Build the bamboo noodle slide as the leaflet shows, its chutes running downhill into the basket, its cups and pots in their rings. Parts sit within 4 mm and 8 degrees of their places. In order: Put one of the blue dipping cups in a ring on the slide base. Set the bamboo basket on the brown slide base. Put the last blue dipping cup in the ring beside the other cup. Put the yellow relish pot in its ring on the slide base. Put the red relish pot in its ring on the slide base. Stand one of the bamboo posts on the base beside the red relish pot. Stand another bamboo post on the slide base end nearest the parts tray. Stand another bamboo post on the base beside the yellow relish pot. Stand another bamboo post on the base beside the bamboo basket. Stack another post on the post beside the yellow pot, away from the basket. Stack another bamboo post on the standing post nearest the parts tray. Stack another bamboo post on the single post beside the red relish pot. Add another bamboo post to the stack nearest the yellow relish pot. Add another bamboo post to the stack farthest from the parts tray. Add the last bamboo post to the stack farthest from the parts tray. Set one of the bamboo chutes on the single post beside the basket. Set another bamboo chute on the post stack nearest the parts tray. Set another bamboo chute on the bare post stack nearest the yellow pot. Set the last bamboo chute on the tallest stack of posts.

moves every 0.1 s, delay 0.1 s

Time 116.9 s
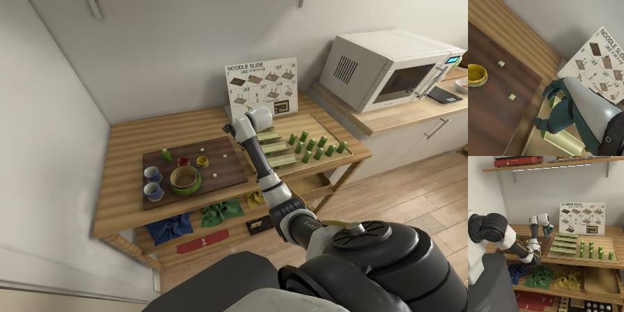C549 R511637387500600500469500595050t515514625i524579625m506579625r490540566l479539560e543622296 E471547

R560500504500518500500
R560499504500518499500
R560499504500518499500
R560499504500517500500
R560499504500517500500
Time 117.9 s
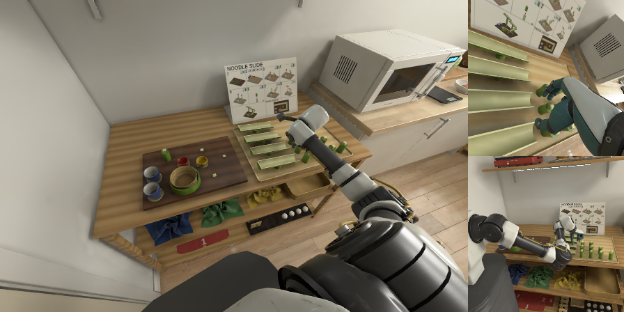C549 R571638393499600499528501596050t515514625i524579625m506579625r490540566l479539560e590600292 E471547

R560499504500518500500
R560499504501518500500
R561499504501517499500
R560499504500517499500
R560498504500518499500
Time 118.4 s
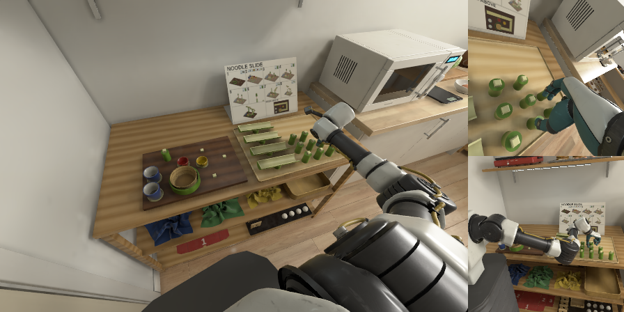C549 R602639395499600500556501583050t515514625i524579625m506579625r490540566l479539560e598589293 E471547

R556499504500517499500
R547500502500514499500
R536500501500511500500
R524499500500507499500
R513499500500504499500
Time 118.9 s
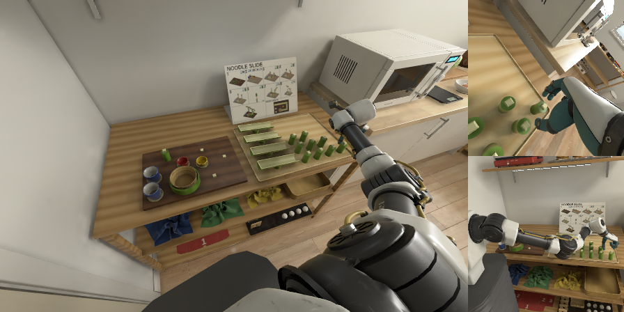C549 R628639397499600500575501566050t515514625i524579625m506579625r490540566l479539560e591590301 E471547

R504498499
R500498498
hold
hold
hold
hold
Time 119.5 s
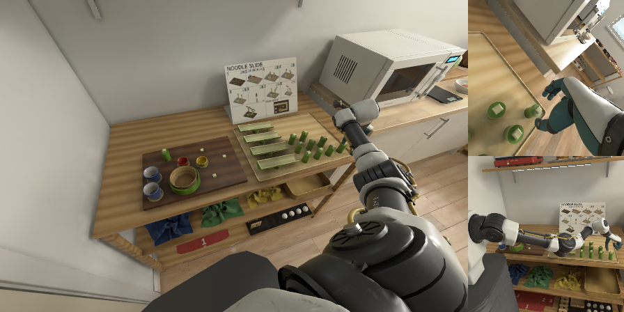C549 R632639398500600499578500563050t515514625i524579625m506579625r490540566l479539560e588590304 E471547

hold
R498497497
hold
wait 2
R499505498t500504500i500497500m500497500
R499513497501500500500t500505500i500495500m500495500
